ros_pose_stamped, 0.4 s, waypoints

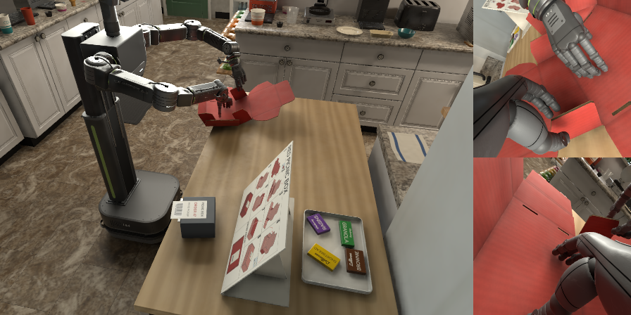R 528 82 893, 1 2 -100, 6 100 2, 81, tips 13 -8 103, 18 89 104, 3 90 105, -11 90 102, -24 88 86. L 587 218 968, 21 9 -97, -37 93 0, 28, tips 13 -19 104, 20 -59 105, 5 -58 105, -8 -33 55, -18 -33 50. Base. Camera 847 -1320 1757, -13 76 -63, 98 19 3
right_pose: {position: {x: 0.5276, y: 0.0816, z: 0.8929}, orientation: {x: 0.031, y: 0.999, z: 0.011, w: 0.005}}
right_gripper: {position: 0.0806}
right_thumb: {thumb_x: 0.0128, thumb_y: -0.0082, thumb_z: 0.1025}
right_index: {index_x: 0.0178, index_y: 0.0887, index_z: 0.1041}
right_middle: {middle_x: 0.0032, middle_y: 0.0899, middle_z: 0.1048}
right_ring: {ring_x: -0.0107, ring_y: 0.0898, ring_z: 0.1021}
right_little: {little_x: -0.0236, little_y: 0.0880, little_z: 0.0857}
left_pose: {position: {x: 0.5870, y: 0.2177, z: 0.9682}, orientation: {x: -0.186, y: 0.976, z: 0.022, w: 0.114}}
left_gripper: {position: 0.0275}
left_thumb: {thumb_x: 0.0129, thumb_y: -0.0186, thumb_z: 0.1043}
left_index: {index_x: 0.0201, index_y: -0.0591, index_z: 0.1051}
left_middle: {middle_x: 0.0052, middle_y: -0.0583, middle_z: 0.1054}
left_ring: {ring_x: -0.0083, ring_y: -0.0333, ring_z: 0.0554}
left_little: {little_x: -0.0176, little_y: -0.0332, little_z: 0.0497}
base: {forward: 0.0000, left: 0.0000, turn_left: 0.000}

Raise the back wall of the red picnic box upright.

right_pose: {position: {x: 0.5269, y: 0.0817, z: 0.8845}, orientation: {x: 0.031, y: 1.000, z: -0.001, w: 0.000}}
right_thumb: {thumb_x: 0.0126, thumb_y: -0.0060, thumb_z: 0.1033}
right_index: {index_x: 0.0177, index_y: 0.0889, index_z: 0.1043}
right_middle: {middle_x: 0.0025, middle_y: 0.0891, middle_z: 0.1061}
right_ring: {ring_x: -0.0107, ring_y: 0.0897, ring_z: 0.1021}
right_little: {little_x: -0.0234, little_y: 0.0882, little_z: 0.0856}
left_pose: {position: {x: 0.5882, y: 0.2181, z: 0.9544}, orientation: {x: -0.186, y: 0.975, z: 0.023, w: 0.117}}
left_gripper: {position: 0.0148}
left_thumb: {thumb_x: 0.0130, thumb_y: -0.0249, thumb_z: 0.1044}
left_index: {index_x: 0.0201, index_y: -0.0527, index_z: 0.1051}
left_middle: {middle_x: 0.0052, middle_y: -0.0502, middle_z: 0.1054}
left_little: {little_x: -0.0182, little_y: -0.0333, little_z: 0.0480}
base: {forward: 0.0003, left: 0.0000, turn_left: 0.000}
